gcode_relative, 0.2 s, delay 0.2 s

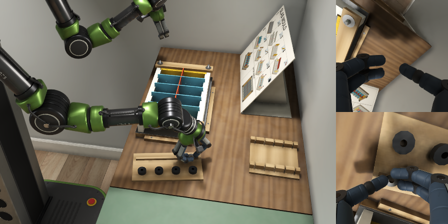R 653 -69 877, 3 2 -100, -85 -52 -4, 8, tips 0 -14 129, 12 7 129, -12 15 131. L 449 488 1020, 17 13 -98, -49 87 3, 21, tips 0 20 129, 12 -18 130, -12 -18 131. Base. Camera 730 -963 1833, -13 75 -64, 99 17 0

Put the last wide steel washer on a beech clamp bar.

T1 G91 G1 X0.1 Y-0.1 Z1.1 A0.0 B0.0 C0.0 S0.0
T2 G91 G1 X0.0 Y0.0 Z0.0 A0.0 B0.0 C0.0 S20.9
